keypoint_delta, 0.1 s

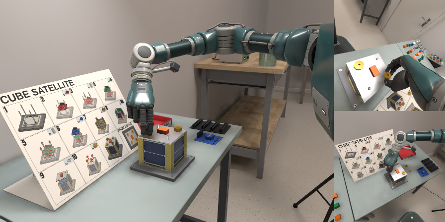R -61 296 738, -2 100 0, 5 0 -100, 16, tips 14 33 123, 24 66 125, 6 63 125, -10 42 56, -22 41 51. Base. Camera 420, 0 31 95, 100 1 0

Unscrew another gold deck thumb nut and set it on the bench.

R499501500493499483511499518t500509497i499491497m500495498r500500500l501499501 B500500500
